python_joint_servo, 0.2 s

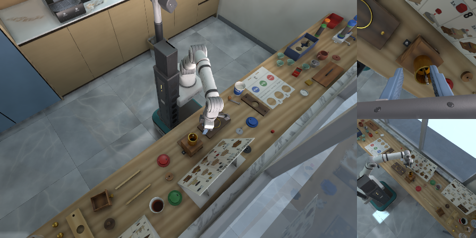R joints 122 29 63 -6 85 102, -286 -502 221, -11 2 -99, -69 -72 6, 44. Torso joints 301. Base. Camera -738 -782 1212, 34 37 -87, 75 -66 1
arm.servo_j([2.135, 0.513, 1.100, -0.108, 1.489, 1.779])
arm.gripper.move(0.044)
torso.move(0.301)
base.move(0.000, 0.000, 0.000)

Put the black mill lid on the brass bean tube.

arm.servo_j([2.060, 0.480, 1.193, -0.150, 1.420, 1.462])
